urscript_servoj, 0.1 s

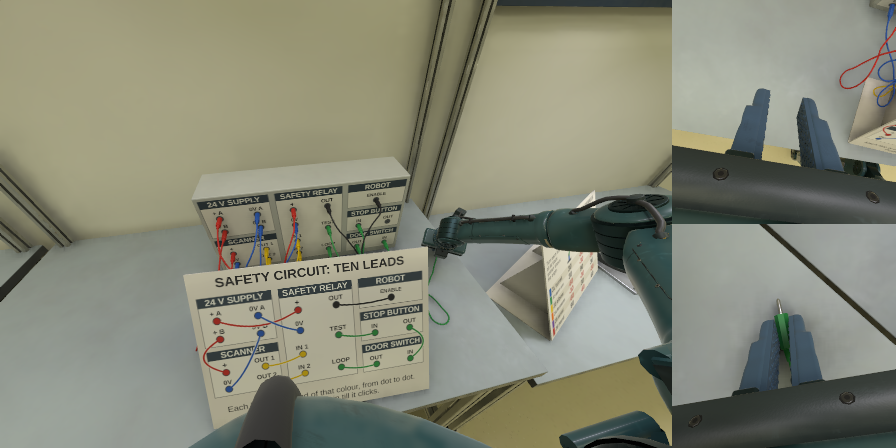R joints 79 50 -120 72 49 -41 90, 583 -453 18, 47 -33 -82, -57 -82 0, 10. L joints 114 101 -82 127 94 -95 26, 339 423 366, 44 0 -90, -1 -100 0, 25. Torso joints 496. Base. Head -12 40. Camera 113 -18 583, 75 -16 -64, -21 -98 0
servoj([1.3871, 0.8684, -2.0946, 1.2553, 0.8470, -0.7211, 1.5789]) # right
rq_move(231) # right
servoj([1.9913, 1.7705, -1.4228, 2.2206, 1.6477, -1.6534, 0.4482]) # left
rq_move(198) # left
set_torso([0.496])
set_base([0.000, 0.000, 0.0000])
set_head([-0.2078, 0.6991])

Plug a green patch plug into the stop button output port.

servoj([1.4344, 0.9212, -2.0775, 1.3348, 0.8662, -0.7352, 1.5399]) # right
rq_move(255) # right
set_base([0.000, 0.000, 0.0005])
